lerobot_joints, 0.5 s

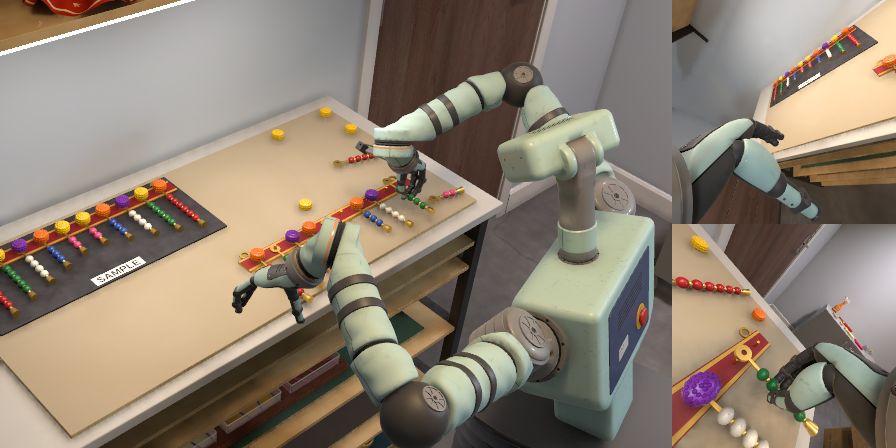R joints 129 56 -111 99 -122 128 -65, 523 -233 49, 0 0 -100, -22 -98 0, 10, tips 12 28 105, 17 50 105, 4 50 106. L joints 137 111 -95 123 115 -98 87, 476 374 181, 0 0 -100, -96 -29 0, 81, tips 13 10 103, 18 -89 104, 3 -90 105. Torso joints 132. Base. Camera -113 1316 1227, 36 -70 -61, -85 -52 9
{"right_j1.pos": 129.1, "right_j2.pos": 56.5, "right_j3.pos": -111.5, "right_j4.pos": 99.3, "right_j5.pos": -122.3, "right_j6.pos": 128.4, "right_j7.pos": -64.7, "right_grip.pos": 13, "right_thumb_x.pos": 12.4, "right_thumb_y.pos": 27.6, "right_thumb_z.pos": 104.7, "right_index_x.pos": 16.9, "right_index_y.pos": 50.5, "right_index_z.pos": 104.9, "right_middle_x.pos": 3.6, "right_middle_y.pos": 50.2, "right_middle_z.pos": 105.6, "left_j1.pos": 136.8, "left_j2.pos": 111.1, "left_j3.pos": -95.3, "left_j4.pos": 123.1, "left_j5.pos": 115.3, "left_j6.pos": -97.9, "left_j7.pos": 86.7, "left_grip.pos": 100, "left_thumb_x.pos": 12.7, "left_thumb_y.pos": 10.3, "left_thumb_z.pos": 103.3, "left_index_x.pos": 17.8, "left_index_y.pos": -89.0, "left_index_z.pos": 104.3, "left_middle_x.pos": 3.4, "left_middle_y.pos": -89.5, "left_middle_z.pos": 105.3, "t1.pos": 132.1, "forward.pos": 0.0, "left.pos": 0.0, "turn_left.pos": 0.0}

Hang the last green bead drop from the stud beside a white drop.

{"right_j1.pos": 126.8, "right_j2.pos": 56.4, "right_j3.pos": -109.8, "right_j4.pos": 99.9, "right_j5.pos": -123.9, "right_j6.pos": 128.7, "right_j7.pos": -63.6, "right_grip.pos": 0, "right_thumb_x.pos": 12.7, "right_thumb_y.pos": 43.1, "right_thumb_z.pos": 99.3, "right_index_x.pos": 17.2, "right_index_y.pos": 41.4, "right_index_z.pos": 101.4, "right_middle_x.pos": 3.9, "right_middle_y.pos": 42.4, "right_middle_z.pos": 102.3, "left_j1.pos": 137.0, "left_j2.pos": 111.1, "left_j3.pos": -95.1, "left_j4.pos": 123.1, "left_j5.pos": 115.6, "left_j6.pos": -98.2, "left_j7.pos": 86.7, "left_grip.pos": 100, "left_thumb_x.pos": 12.7, "left_thumb_y.pos": 10.3, "left_thumb_z.pos": 103.3, "left_index_x.pos": 17.8, "left_index_y.pos": -89.0, "left_index_z.pos": 104.3, "left_middle_x.pos": 3.4, "left_middle_y.pos": -89.5, "left_middle_z.pos": 105.3, "t1.pos": 130.8, "forward.pos": -0.1, "left.pos": 0.1, "turn_left.pos": 0.0}
